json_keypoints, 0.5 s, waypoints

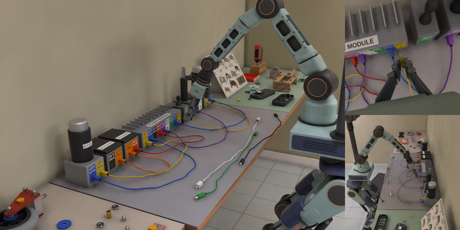R 608 -6 66, 37 3 -93, 6 -100 0, 12. Base. Camera -190 1489 661, 48 -81 -33, -86 -50 -3
{"arm": {"points": [563.0, -9.3, 177.8, 606.7, 9.9, 66.5, 608.7, -22.3, 66.4]}, "base": [0.0, 0.0, 0.000]}

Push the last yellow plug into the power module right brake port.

{"arm": {"points": [574.3, -9.3, 161.1, 620.1, 1.3, 50.2, 620.4, -18.7, 50.2]}}
